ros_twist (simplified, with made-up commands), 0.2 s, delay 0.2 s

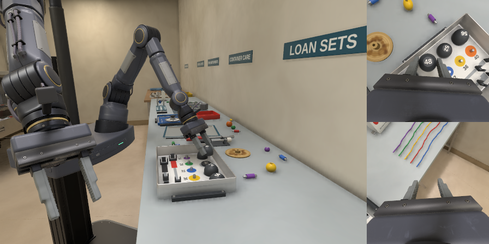R 532 -469 172, 57 -23 -79, -38 -93 0, 51. L 579 76 66, 57 -14 -81, -24 -97 -1, 46. Base. Camera 807 -670 366, -39 89 -24, 92 39 -3

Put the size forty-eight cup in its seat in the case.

right_twist: {linear: {x: 0.000, y: 0.000, z: 0.000}, angular: {x: 0.00, y: 0.00, z: 0.00}}
right_gripper: {position: 0.051}
left_twist: {linear: {x: -0.001, y: -0.003, z: -0.025}, angular: {x: 0.00, y: 0.00, z: 0.00}}
left_gripper: {position: 0.036}
cmd_vel: {linear: {x: 0.000, y: 0.000}, angular: {z: 0.00}}
